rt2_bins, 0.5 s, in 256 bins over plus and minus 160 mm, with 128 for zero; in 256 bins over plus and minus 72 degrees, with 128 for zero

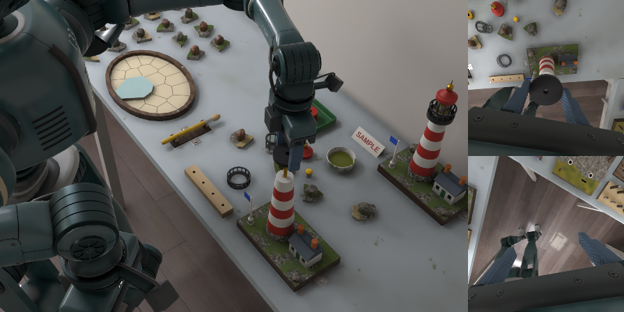R 347 -333 1176, 0 0 -100, 0 -100 0, 110. L 482 111 1062, -1 0 -100, 53 -85 -1, 54. Base. Camera 583 -626 1850, -18 66 -73, 97 26 -1

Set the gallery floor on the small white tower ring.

0 128 128 128 128 128 128 0 128 126 122 128 128 128 138 128 128 128
